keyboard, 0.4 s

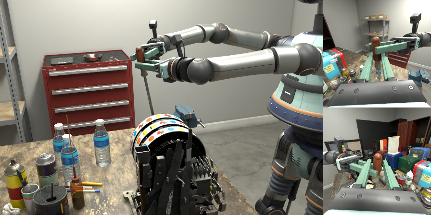R -71 214 1015, -28 -1 -96, -95 15 28, 35. L -65 237 1014, -71 6 71, 70 -10 71, 22. Camera 1540, -1 35 94, 100 2 0

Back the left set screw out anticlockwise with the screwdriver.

R> d1 r2 s1 i2 e13 L> d1 f4 s1 k2 q13 j1 x22
